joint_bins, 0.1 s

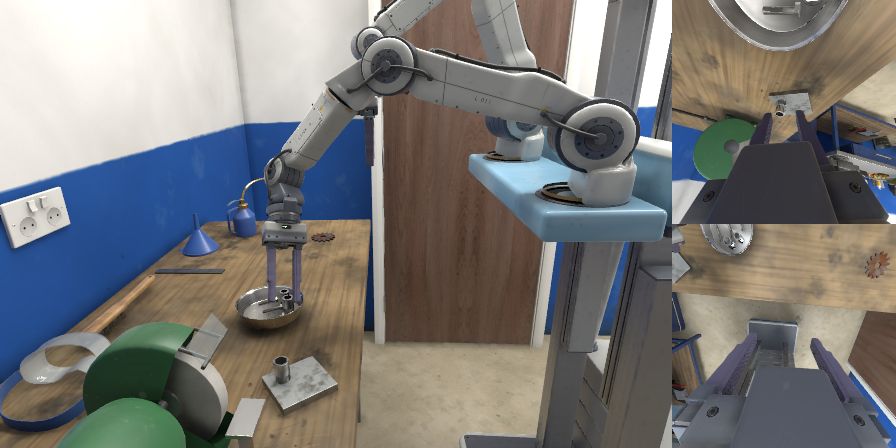R joints -15 12 114 0 54 15, 627 -89 1220, 0 0 -100, 0 -100 0, 80. L joints -13 63 75 -39 61 -25, 785 209 1018, -6 58 -81, -89 -39 -21, 34. Torso joints 893. Camera 602 857 1379, 11 -94 -32, -99 -10 -5

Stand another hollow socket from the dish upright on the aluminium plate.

128 128 128 128 128 128 255 129 128 125 138 128 132 109 128
